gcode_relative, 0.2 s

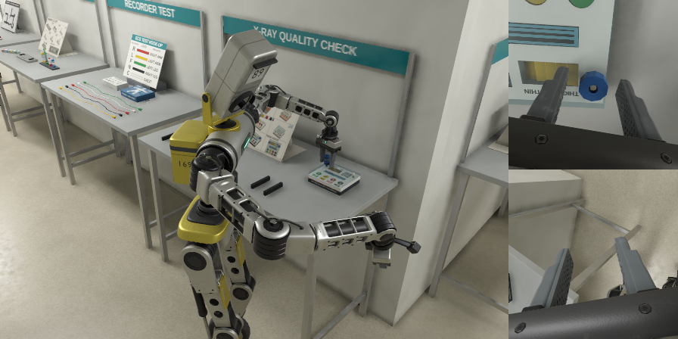R 571 -188 145, 18 49 -85, -1 -87 -50, 44. L 360 519 62, 0 0 -100, -75 66 0, 50. Base. Camera 411 -1219 984, -19 85 -49, 98 22 0

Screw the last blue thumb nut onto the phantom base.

T2 G91 G1 X0.0 Y0.1 Z2.5
